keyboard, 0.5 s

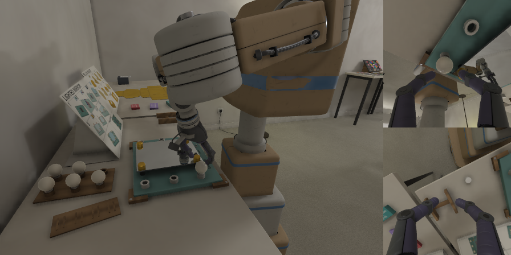R -41 254 1060, 0 100 0, -23 0 -97, 31, tips 0 -24 146, 0 24 147. L 27 333 539, 21 93 30, -81 0 59, 44, tips 0 30 146, 0 -30 146. Base. Camera 425, 0 39 92, 100 -1 0

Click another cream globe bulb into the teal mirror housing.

L> a111 r13 s12 k8 e24 j9 z7 thumb 0 0 1
